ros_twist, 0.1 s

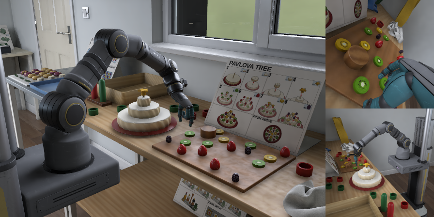R 534 -20 69, -1 0 -100, -17 -99 0, 33, tips 13 7 105, 13 71 105, 5 36 63. Base. Camera -300 -832 515, 63 71 -32, 75 -67 -1

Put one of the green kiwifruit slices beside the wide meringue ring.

twist: {linear: {x: 0.000, y: 0.000, z: 0.000}, angular: {x: 0.00, y: 0.00, z: 0.00}}
gripper: {position: 0.034}
thumb: {thumb_x: 0.000, thumb_y: 0.000, thumb_z: 0.000}
index: {index_x: 0.000, index_y: 0.000, index_z: 0.000}
middle: {middle_x: 0.000, middle_y: 0.000, middle_z: 0.000}
cmd_vel: {linear: {x: 0.000, y: 0.000}, angular: {z: 0.00}}
